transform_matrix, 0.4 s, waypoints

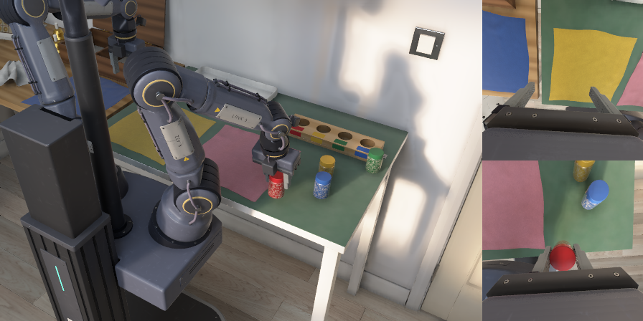R 242 -330 99, 25 -1 -97, 0 -100 0, 43. L 387 272 172, 0 0 -100, 0 -100 0, 110. Base. Camera -648 -713 912, 69 38 -61, 50 -87 2
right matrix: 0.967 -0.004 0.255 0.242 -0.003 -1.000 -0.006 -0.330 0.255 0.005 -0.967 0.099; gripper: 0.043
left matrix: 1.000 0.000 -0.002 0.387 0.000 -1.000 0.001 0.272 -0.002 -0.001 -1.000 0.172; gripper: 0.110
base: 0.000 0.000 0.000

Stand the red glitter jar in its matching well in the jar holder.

right matrix: 0.966 -0.004 0.258 0.395 -0.002 -1.000 -0.006 -0.295 0.258 0.005 -0.966 0.101; gripper: 0.037
left matrix: 1.000 0.000 -0.001 0.387 0.000 -1.000 0.001 0.272 -0.001 -0.001 -1.000 0.172
